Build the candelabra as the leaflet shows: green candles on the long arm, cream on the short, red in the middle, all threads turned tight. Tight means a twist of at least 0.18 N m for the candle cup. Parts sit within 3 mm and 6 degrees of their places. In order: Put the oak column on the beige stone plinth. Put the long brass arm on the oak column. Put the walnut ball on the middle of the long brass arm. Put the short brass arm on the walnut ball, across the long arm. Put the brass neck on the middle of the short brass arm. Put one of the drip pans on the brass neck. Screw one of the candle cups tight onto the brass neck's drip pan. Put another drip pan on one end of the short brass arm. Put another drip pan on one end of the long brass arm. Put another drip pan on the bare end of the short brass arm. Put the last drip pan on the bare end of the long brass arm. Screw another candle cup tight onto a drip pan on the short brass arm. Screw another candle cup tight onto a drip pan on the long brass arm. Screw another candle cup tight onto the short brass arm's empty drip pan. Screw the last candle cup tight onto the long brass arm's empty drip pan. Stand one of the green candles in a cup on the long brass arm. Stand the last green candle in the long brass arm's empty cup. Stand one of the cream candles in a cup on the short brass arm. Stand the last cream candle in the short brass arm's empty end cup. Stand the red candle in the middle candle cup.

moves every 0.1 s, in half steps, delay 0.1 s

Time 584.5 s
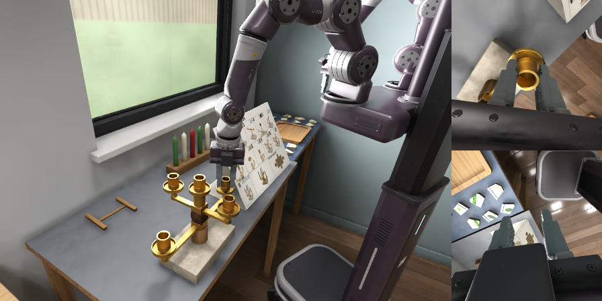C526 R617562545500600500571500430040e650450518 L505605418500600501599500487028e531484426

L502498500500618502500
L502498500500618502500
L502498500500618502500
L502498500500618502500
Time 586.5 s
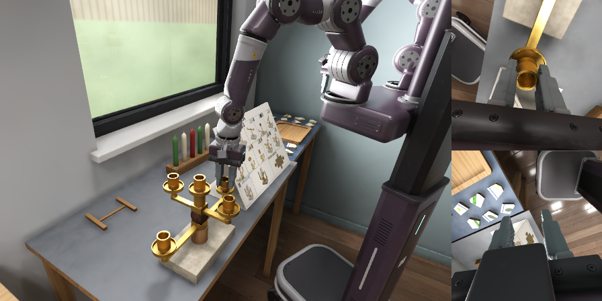C526 R617562545500600500571500429040e650450518 L505606418500600500404500529036e531484426

L502498500500394500500
L502498500500382500500
L502498500500380500500
L502498500500382500500
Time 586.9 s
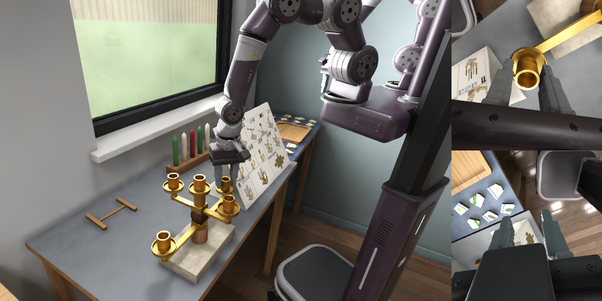C526 R617562545500600500571500430040e650450518 L505606418500600500409500459036e531484426

L502498500500382500500
L502498500500382500500
L502498500500380500500
L502498500500380500500
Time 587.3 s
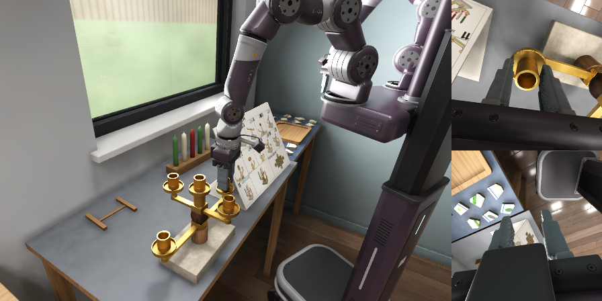C526 R617562545500600500571500430040e650450518 L505606418500600500473500404036e531484426

L502498500500382500500
L502498500502382500500
L502498500502382500500
L502498500500382500500
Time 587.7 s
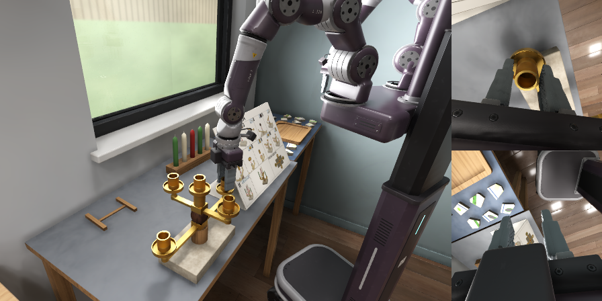C526 R617562545500600500571500430040e650450518 L505606418500600501556500417036e531484426

L502498500500382500500
L502498500500382500500
L502498500500380500500
L502498500500380500500
